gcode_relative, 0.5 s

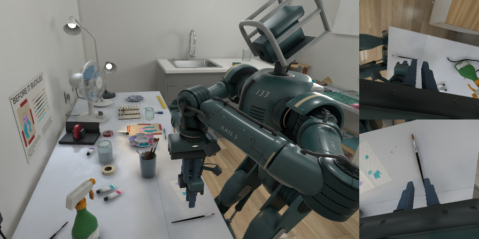R 367 119 84, 0 0 -100, -3 100 0, 22. L 417 251 302, -1 0 -100, 100 -1 -1, 12. Base. Camera 568 712 685, -22 -88 -42, -97 23 3

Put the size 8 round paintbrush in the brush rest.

T1 G91 G1 X-9.9 Y3.4 Z-30.8
